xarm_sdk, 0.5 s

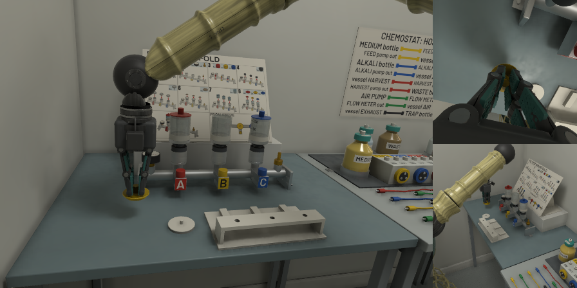R 750 13 85, 1 1 -100, -49 -87 -1, 11. Camera 227 265 362, 70 -65 -29, -66 -75 8
arm.set_servo_cartesian([749.8, 12.7, 85.0, -179.6, -0.1, -29.2])
arm.set_gripper_position(84)

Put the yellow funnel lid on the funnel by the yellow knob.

arm.set_servo_cartesian([754.1, -52.9, 185.0, -179.7, -0.1, -29.2])
arm.set_gripper_position(65)
